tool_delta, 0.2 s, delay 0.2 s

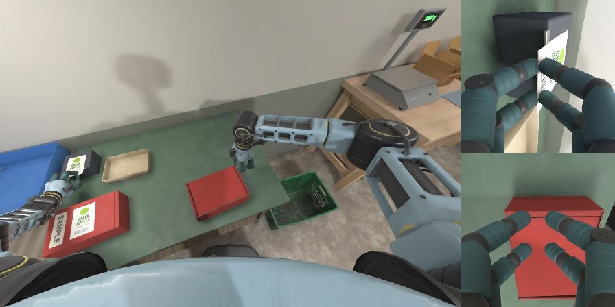R 45 547 328, 0 100 0, 41 0 -91, 13, tips 19 -15 131, 19 15 131, -19 15 131, -19 -15 131. L -722 635 317, -31 42 85, -15 -91 40, 0, tips 19 8 130, 19 -5 129, -19 -6 129, -19 7 129. Base. Head 0 55. Camera 712, 0 82 57, 100 0 0

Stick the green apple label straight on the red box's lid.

R500500500500500500501t500500500i500500500m500500500r500500500 L500499500500500500500t500491496i500514492m500513493r500485492 B500500500
